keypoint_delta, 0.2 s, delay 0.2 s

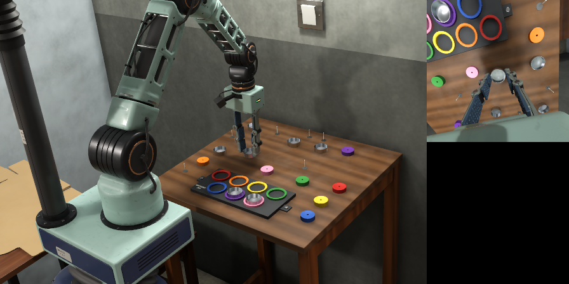R 10 826 1549, 0 100 0, -76 0 65, 39. Base. Camera 882, -5 46 89, 99 11 0

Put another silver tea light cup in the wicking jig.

R450481426497499501504499496
